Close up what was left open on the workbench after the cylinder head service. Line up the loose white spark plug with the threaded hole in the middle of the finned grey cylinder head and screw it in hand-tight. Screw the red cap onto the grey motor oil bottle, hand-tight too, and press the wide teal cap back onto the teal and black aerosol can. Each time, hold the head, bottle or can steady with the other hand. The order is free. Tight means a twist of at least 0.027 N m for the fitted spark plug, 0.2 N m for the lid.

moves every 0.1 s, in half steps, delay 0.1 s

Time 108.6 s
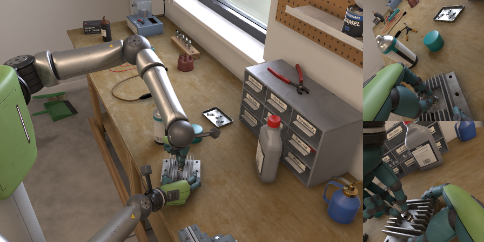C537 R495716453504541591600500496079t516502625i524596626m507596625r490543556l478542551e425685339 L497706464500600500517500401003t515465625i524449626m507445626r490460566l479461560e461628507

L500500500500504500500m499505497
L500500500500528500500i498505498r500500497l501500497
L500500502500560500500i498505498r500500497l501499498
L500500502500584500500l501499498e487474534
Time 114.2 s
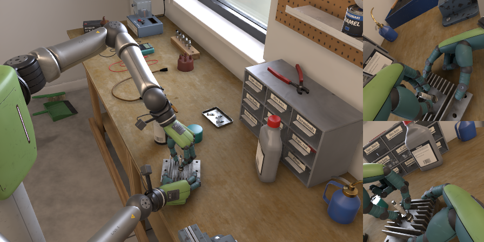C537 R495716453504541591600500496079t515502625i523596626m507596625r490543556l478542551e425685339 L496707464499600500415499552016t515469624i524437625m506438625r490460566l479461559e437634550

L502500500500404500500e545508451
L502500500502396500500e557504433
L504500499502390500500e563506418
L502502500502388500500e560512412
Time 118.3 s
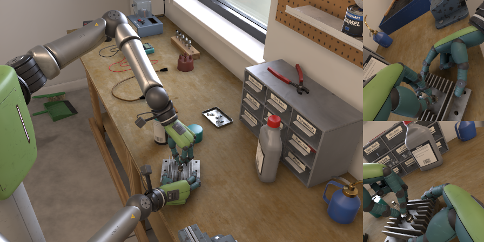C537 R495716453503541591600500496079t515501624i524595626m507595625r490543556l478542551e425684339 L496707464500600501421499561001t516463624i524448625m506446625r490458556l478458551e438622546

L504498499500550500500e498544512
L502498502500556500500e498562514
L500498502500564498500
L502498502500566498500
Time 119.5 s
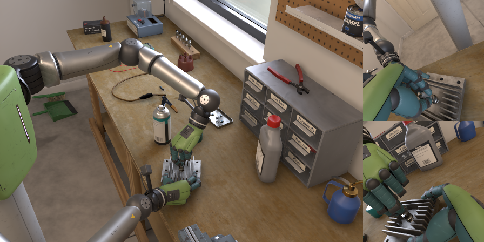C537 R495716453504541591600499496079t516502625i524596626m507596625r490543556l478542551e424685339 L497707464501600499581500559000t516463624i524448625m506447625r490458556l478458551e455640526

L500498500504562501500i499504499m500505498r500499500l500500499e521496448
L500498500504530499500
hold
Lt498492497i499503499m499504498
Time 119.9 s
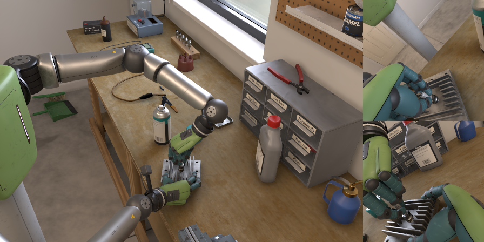C537 R495716453504541591600499496079t516502625i524596626m507596625r490543556l478542551e424685339 L497707464500600499599500517001t516463624i524448625m506447625r490457556l478458551e459640515

Lt498494498
hold
Lt499495498i499502499m500503498
Lt500498500i500501500m500501500
Lt500501500i500499500m500499500
L500500500t500501500i500499500m500499500
L500502500500494500500t500502500i500498500m500498500
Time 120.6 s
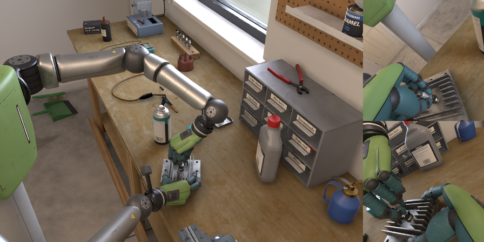C537 R495716453504541591600499496079t516502625i524596626m507596625r490543556l478542551e424685339 L497706464500600500599500516003t516464624i524447625m506445626r490457556l478458551e459640515

L500502500500468500500t500502500i500497500m500497500
L500500500500438500500t500505500i501492500m500492500r500501501l500501501
L500500500500412500500t500503500i501490500m500494500r500500503l501503503e470500569
L500500500500398500500i500493500m501496500r500501504l500501504e457494583
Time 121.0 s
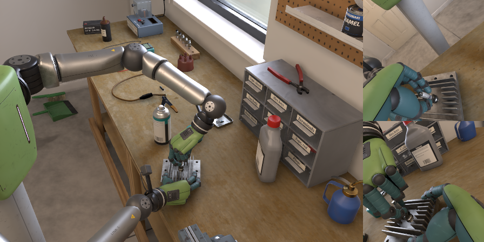C537 R495716453504541591600499496079t516502625i524596626m507596625r490543556l478542551e424685339 L497707464500600500588500548012t515467624i525441625m506440625r490457557l478459551e457641520

L500500500498392500500i499498500r500503505l501501503e448492590
Rt499511500 L498500500498392500500r500502506l501500506e442488587
L498500502498392500500e441482579
L498500500498398498500r500499503e447472564
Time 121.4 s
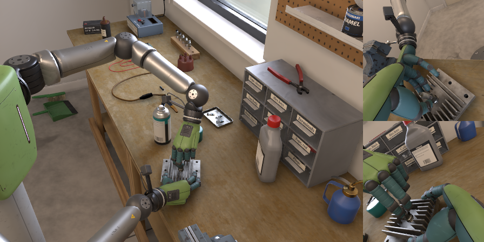C537 R495716453504541591600499496079t515502625i524596626m507596625r490543556l478542551e425685339 L497707464500600501526499596016t515468624i524437625m506438626r490460563l479461557e447639538

L500500500500412498500r500500502e460462542
L498500498500428500500e475460522
L498500498500436500500e484458512
L498500500500440500500e490458503
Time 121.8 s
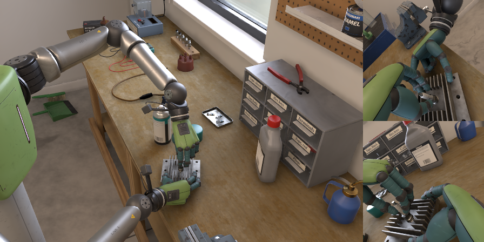C537 R495716453504541591600500496079t515502624i524596626m507596625r490543556l478542551e425685339 L497707464500600501464499593016t515468624i524437625m507438626r490460566l479461559e439632547

L500500500498442500500e494472501
L500500498498444500500e495502505
L500500500500446500500e495526509
L500500500502440500500e501540506
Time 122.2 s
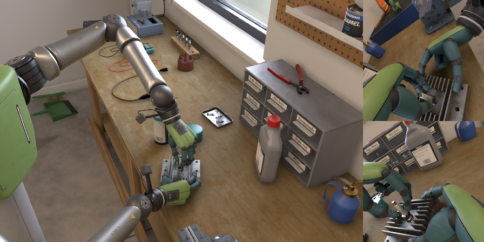C537 R495716453504541591600500496079t515502624i524596626m507596625r490543556l478542551e425685339 L497707464500600500429500570016t515468624i524437625m507438626r490460566l479461559e437627548

L502500500500424500500e511536492
L504500499500412500500e525522476
L502500500500404500500e542512456
L502500500502396500500e556508437
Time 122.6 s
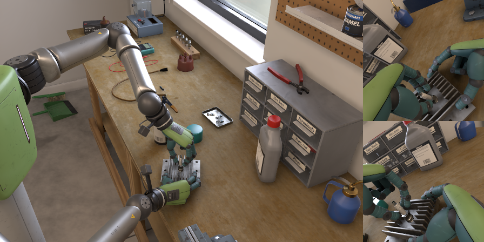C537 R495716453504541591600500496079t515502624i524596626m507596625r490543556l478542551e425684339 L497707464500600500404500527016t515468624i524437625m507438626r490460566l479461559e439634547

L502500500502390500500e561506420
L502502500502390502500e558510415
L502500502502390502500e552514414
L500500500502392502500e543520419
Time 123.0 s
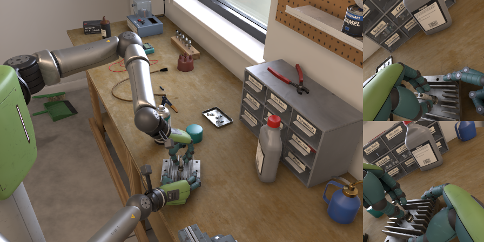C537 R495716453504541591600500496079t515502624i524596626m507596625r490543556l478542551e425685339 L497707464500600499419500441016t515468624i524437625m507438626r490460566l479461559e451636532

L500502500502392502500e537502418
L500504500500392502500e532468416
L500500500500404502500e522448426
L500498500502418502500e514456441
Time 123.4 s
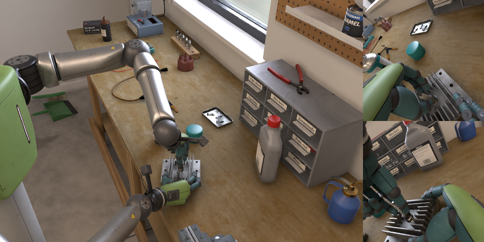C537 R495716453504541591600500496079t515502624i524596626m507596625r490543556l478542551e425685339 L497707464501600499487499401016t515468624i524437625m507438626r490460566l479461559e459635515

L502498500502450502500e507480467
L502498500500482500500
hold
hold
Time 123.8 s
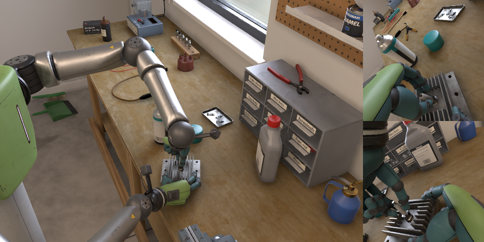C537 R495716453504541591600500496079t515502624i524596626m507596625r490543556l478542551e425685339 L497707464500600500518500402016t515468624i524437625m507438626r490460566l479461559e461630507

Lt500498500i500502500m500503500
Rt501511501i499494501 Lt500495500i500505500m500506500
hold
Lt499496500i500505500m500506500
Lt499501500i500505500m500506500
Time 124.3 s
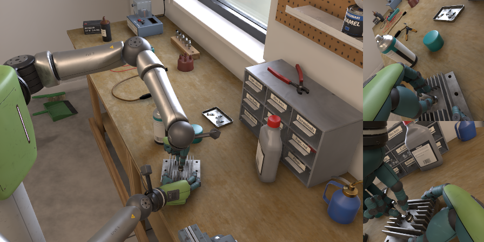C537 R495716453504541591600500496079t515502625i523596626m507596625r490543556l478542551e425684339 L497706464500600500517500401008t516465624i524441625m507443626r490460566l479461559e461630507

Li500505500m500504500
Li500506500m500500499
Lt500495499i499501499m499503498
Lt501490497i499502498m499506497r500500498l500500499
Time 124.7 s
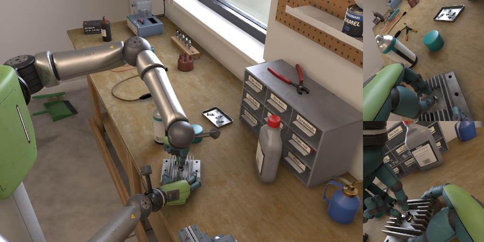C537 R495716453504541591600499496079t515502625i523596626m507596625r490543556l478542551e425685339 L497706464500600500517500401006t515466625i524446626m507445627r490460566l479461559e461630507

Lt501486496i499502498m499508497r500500497l500500497
L500500500500504500500t501491498i500502499m500506498
L500500500500530500500t500492498r500500497
L500500500500564500500i499502499r500500497l501499498
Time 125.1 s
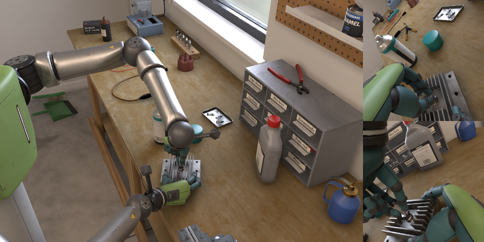C537 R495716453504541591600499496079t515502625i523596626m507596625r490543556l478542551e425685339 L497707464500600500516500401001t516463624i523448624m506446626r490460563l479461557e461629507

L500500500500590500500l501499498e485472538
L500502500500602500500t498491497m499506497r500500497l501499498e479468550
L498500500500606500500t498490497i499503499l500500498e473472563
L498500500500610500500t498489496m500507497r500499497l500500498e465480576
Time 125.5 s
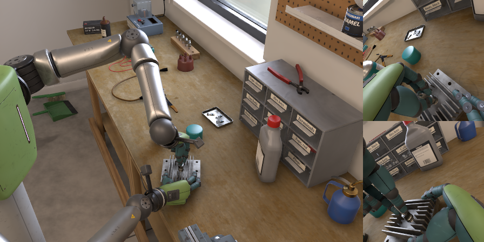C537 R495716453504541591600499496079t516502625i523596626m507596625r490543556l478542551e425685339 L497707464500600500456500410001t516464624i523448624m506447626r490460560l479460554e458624514

L498502500498608500500l500500498e457486583
L498500500498610500500l500499498e447510597
L498500500498608500500m499507496r499499498e443522595
L500500500498606500500e443512581
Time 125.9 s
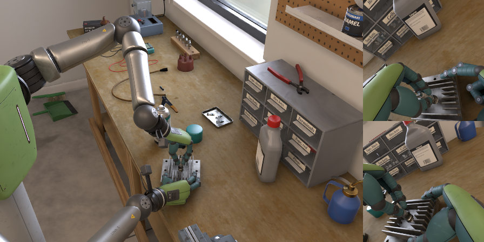C537 R495716453504541591600499496079t516501625i523595626m507596625r490543556l478542551e425685339 L497707464500600500404500473001t517463624i523447625m507446626r491459557l479459552e449622532

L500500500498594498500e454500557
L500500500498584498500t497490496r500498499e467490535
Rt499511500 L500500500498574500500
L500500500498564500500
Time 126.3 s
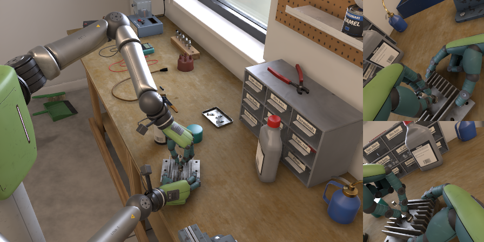C537 R495716453503541591600499496079t515501625i523595626m507595625r490543556l478542551e425685339 L497707464500600501407500537001t516463624i523447625m506446626r490458556l479459551e440623545

L502500502500554500500e496490501
L502498502500550500500e497516507
L504498501500548498500e496538513
L504500501500554498500t496490497i500503499l500499500
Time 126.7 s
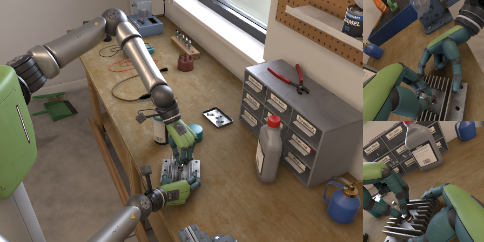C537 R495716453503541591600500496079t515501624i523595626m507595625r490543556l478542551e425685339 L497707464499600500437499577001t516463624i523448624m506446625r490457556l479459551e438622546

L502498502500558500500
L502498502500562500500
L502498500500568500500
L502500500500586500500e535532463
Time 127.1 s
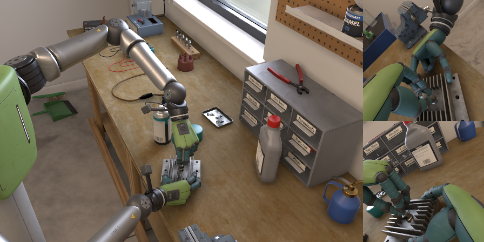C537 R495716453504541591600500496079t515502624i523595626m507596625r490543556l478542551e425685339 L497707464500600500474500597001t516463624i524448624m506446625r490457556l478458551e439631547

L502500500500602500500e550526442
L502498500500610500500e558522425
L502498500500612500500e558516415
L502500500502610500500e553510407
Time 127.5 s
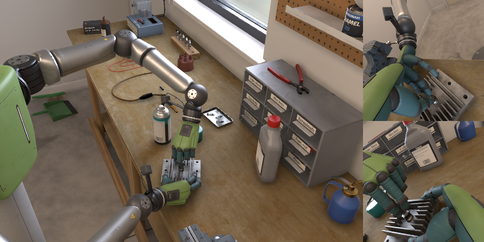C537 R495716453504541591600500496079t515502624i523596626m507596625r490543556l478542551e425685339 L497707464500600500545500589001t515463624i524448624m506446625r490457556l478458551e449637536

L502500500502610500500e547504406
L502498500502612500500e539500407
L502498500504608499500e531494419
L500498500504598499500e521492434
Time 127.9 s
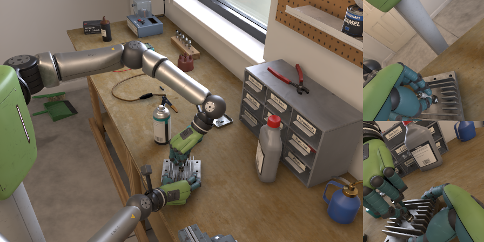C537 R495716453504541591600499496079t515502624i523596626m507596625r490543556l478542551e424685339 L497707464501600498596500527001t515463624i524448624m506446626r490457556l478458551e458639517

L500498500504580501500e513490454
L500498500504546501500
L500498500502514500500t495490496i499502499m500508496
hold
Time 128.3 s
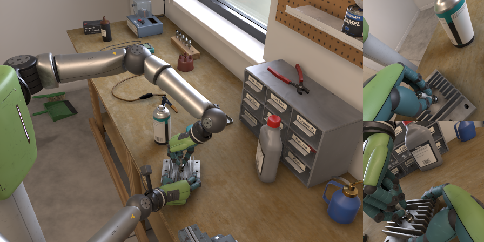C537 R495716453504541591600500496079t515502624i523596626m506596625r490543556l478542551e424685339 L497707464500600499596500472001t515463624i524448624m506446626r490457556l478458551e462637508

Lt497494498i500499500m500506497
hold
Lt498493498
Li500501500
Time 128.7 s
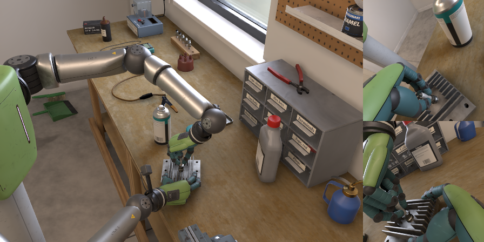C537 R495716453504541591600500496079t515502624i523596626m506596625r490543556l478542551e425685339 L497707464500600500596500471002t514463624i524447625m507445626r490457556l478458551e462637508

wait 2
Lt499495499m499505498
Lt500499500i499500500m500502500
Lt500501500i500499500m500499500
L500500500500494500500t500501500i500498500m500499500
L500500500500464500500t500502500i500497500m500498499
L500500502500432500500t500503500i500497500m500498500
L500502502500410500500t500505500i500493500m500493499r500501502l500501501e483506551
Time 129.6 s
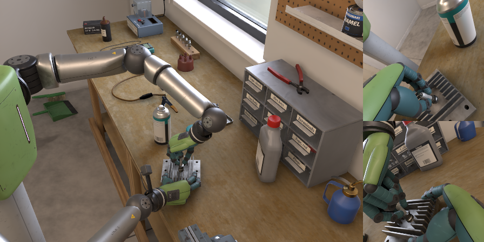C537 R495716453504541591600500496079t515502624i523596626m506596625r490543556l478542551e425685339 L497707464500600500597500476005t514465625i524446625m507443627r490457556l478458551e461638509

L500500500500398500500t500503499m500494499r500502504l500502503e476500568
L500500500500392500500m500496499r500504505l501502506e466500584
L500500500498392500500t501500500r500502506l500501504e456498589
L500500500498390500500m499501500r500500504l500500502e449494592
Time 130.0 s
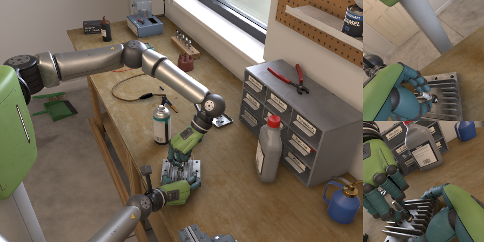C537 R495716453504541591600500496079t515502624i523596626m506596625r490543556l478542551e425685339 L497707464500600501585499553016t514469624i524439625m507437625r490459559l478460554e456639523

L498500500498390500500r500499503l500500502e444488589
L498500500500392498500r500500502e443480579
L498500500500396498500r500500502e447472564
L498498498498410498500r500500502l501500501e460468544
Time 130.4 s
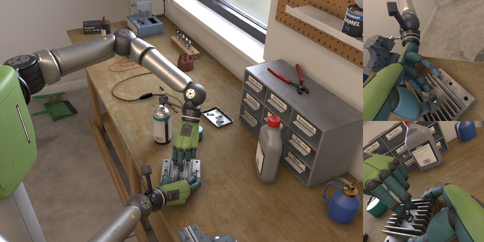C537 R495716453504541591600500496079t515502624i523596626m507596625r490543556l478542551e425685339 L497707465500600501518499598016t515469624i524438625m506438625r490459564l478460557e445636541

L498500498498428498500e475460522
L500500498500438500500l500500501e487448506
L498500498500440500500l500501501e493442495
L498500498498446500500e497458494
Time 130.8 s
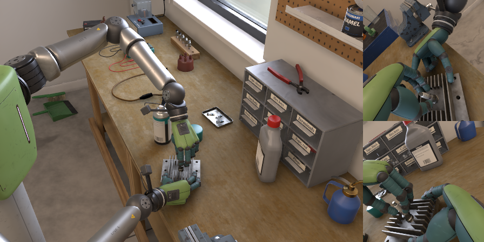C537 R495716453504541591600500496079t515502624i523596626m506596625r490543556l478542551e425685339 L497707465500600501459499591016t515469624i524438625m506438625r490459566l479460559e439627547

L498500500498448502500e496486501
L498500500500450502500e497516508
L500500498500446500500e498540512
L502500500502430500500e503556508
